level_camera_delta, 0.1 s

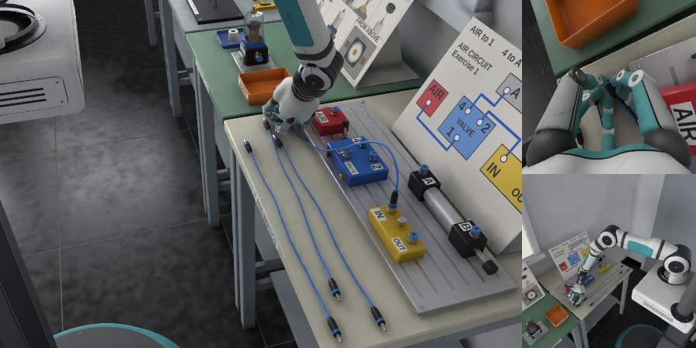R 53 749 1118, -28 81 51, 38 58 -72, 23, tips 0 -19 146, 17 -6 145, 13 14 146, -13 16 146, -16 -5 145. Base. Camera 771, 0 64 77, 100 0 0

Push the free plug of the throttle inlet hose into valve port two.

R498500500499489499515t500493501i508498501m503508501r497507501l491497502 B500500500
